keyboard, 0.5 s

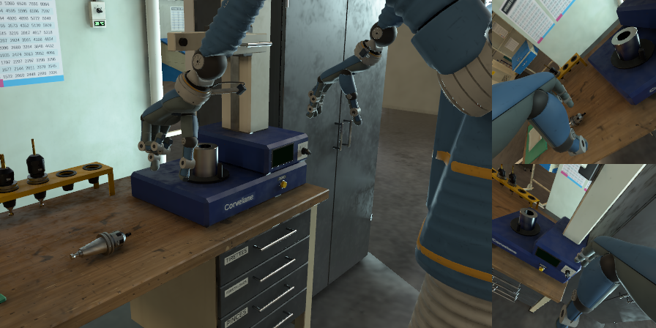R 308 329 1588, 0 100 0, -75 0 66, 154, tips 26 -17 196, 37 167 199, 7 168 200, -22 168 194. L -204 386 1176, -11 98 -16, 75 -2 -67, 64, tips 26 -11 198, 26 -133 199, 11 -70 119, -19 -65 106. Camera 636, 0 31 95, 100 -1 0

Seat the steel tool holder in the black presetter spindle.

L> a99 f60 s11 k6 j5 x4 thumb 0 -4 0 index 0 -1 0 middle 0 0 1 ring 0 0 1
